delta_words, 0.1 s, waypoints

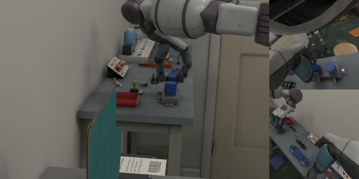R 230 217 1767, 0 100 0, -98 0 -18, 119, tips 21 -14 152, 30 130 154, 6 130 155. L 130 347 1432, 0 100 2, -95 0 -31, 38, tips 21 -29 153, 34 -87 154, 9 -87 154. Base. Camera 418, 1 27 96, 100 -3 0

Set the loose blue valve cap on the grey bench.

R right 1 tipaway 0t500500500i500500500 L right 1 up 1 away 1 tipnear 1 cw 28 open 1t500500500i500499501m500500500 B500500500
